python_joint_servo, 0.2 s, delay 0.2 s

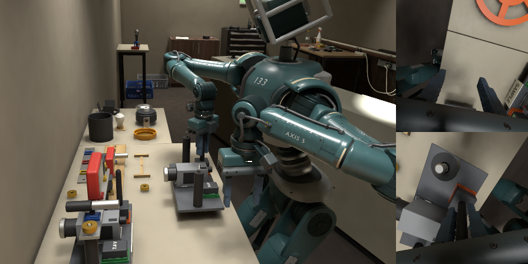R joints 95 31 -99 139 -92 83 158, 256 -81 132, 0 1 -100, -77 -63 0, 22. L joints 112 100 -97 141 99 -102 -47, 249 359 203, 0 1 -100, 100 2 0, 57. Torso joints 404. Base. Camera 480 1034 628, -17 -92 -35, -99 17 4
right.servo_j([1.650, 0.545, -1.721, 2.419, -1.610, 1.442, 2.755])
right.gripper.move(0.022)
left.servo_j([1.951, 1.750, -1.686, 2.460, 1.724, -1.789, -0.820])
left.gripper.move(0.057)
torso.move(0.404)
base.move(0.000, 0.000, 0.000)

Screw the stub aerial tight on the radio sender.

right.servo_j([1.668, 0.545, -1.730, 2.420, -1.601, 1.430, 1.937])
left.servo_j([1.953, 1.749, -1.682, 2.459, 1.729, -1.793, -0.819])
torso.move(0.403)
